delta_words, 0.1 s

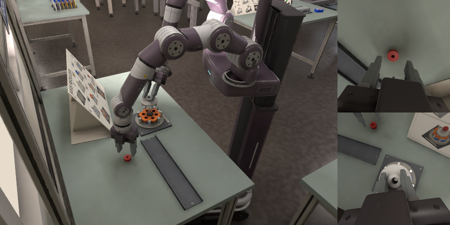R -76 654 958, -30 82 -48, -85 -1 53, 29. L -152 752 716, 1 100 1, -95 0 33, 52. Base. Camera 804, 1 61 79, 100 -2 0

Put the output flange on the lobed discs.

R down 8 tipaway 0 close 10 L right 0
